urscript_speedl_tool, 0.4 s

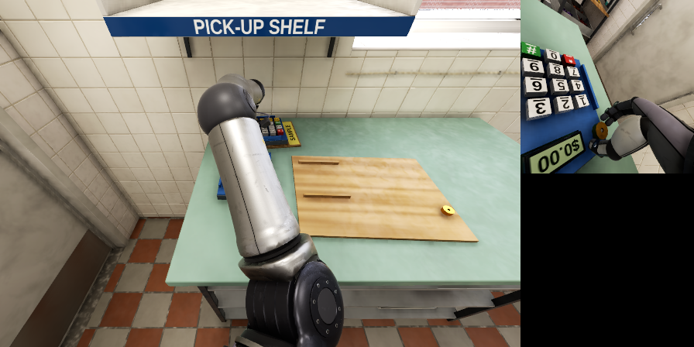R -101 418 516, 0 100 0, -88 0 -47, 33, tips 13 16 104, 20 62 105, 6 62 105, -8 34 55. Base. Head -67 45. Camera 459, 0 70 71, 100 0 0

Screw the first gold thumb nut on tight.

speedl(in_tool([0.000, 0.000, 0.002, 0.00, 0.00, 0.15]), a=5)
rq_move(181)
set_thumb([0.000, 0.012, 0.000])
set_index([0.000, -0.007, 0.000])
set_middle([0.000, -0.014, 0.000])
set_ring([0.000, 0.000, 0.000])
set_base([0.000, 0.000, 0.000])
set_head([0.00, 0.00])
